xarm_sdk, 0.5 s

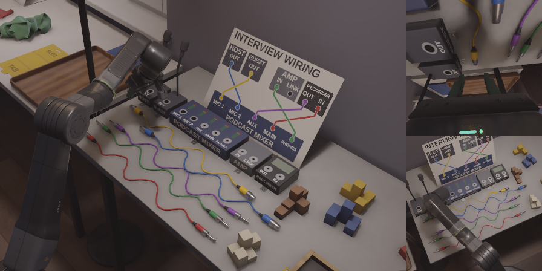R 676 284 81, 2 54 -84, -100 3 0, 45. Base. Camera -89 -744 974, 56 52 -65, 70 -71 4
arm.set_servo_cartesian([676.2, 283.8, 81.0, 179.9, 32.6, -92.0])
arm.set_gripper_position(349)
base.move(0.0, 0.0, 0.0)

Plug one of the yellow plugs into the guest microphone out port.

arm.set_servo_cartesian([669.7, 279.0, 37.2, 179.9, 32.6, -92.0])
arm.set_gripper_position(251)
base.move(0.1, -0.2, 0.0)
